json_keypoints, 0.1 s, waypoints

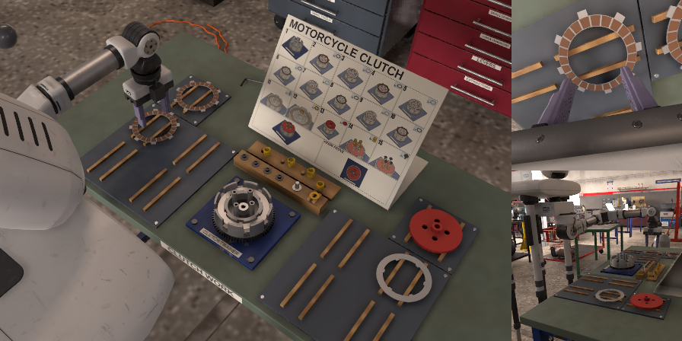R 676 348 61, -1 0 -100, 99 -13 -1, 60. Base. Camera 34 -474 1026, 51 40 -76, 62 -79 0
{"arm": {"points": [677.0, 348.2, 180.5, 635.9, 353.3, 60.9, 715.6, 342.9, 60.1]}, "base": [0.0, 0.0, 0.000]}

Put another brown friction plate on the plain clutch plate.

{"arm": {"points": [681.1, 361.1, 164.0, 639.5, 364.7, 44.5, 719.6, 359.1, 43.5]}, "base": [0.0, -0.1, 0.000]}
